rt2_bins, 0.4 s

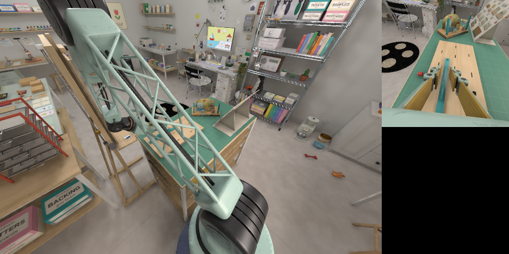R 725 -182 108, 4 -77 -64, -100 -5 -1, 29. Camera 40 152 770, 53 -52 -67, -70 -72 0

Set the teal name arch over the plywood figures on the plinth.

0 128 133 115 127 128 122 213
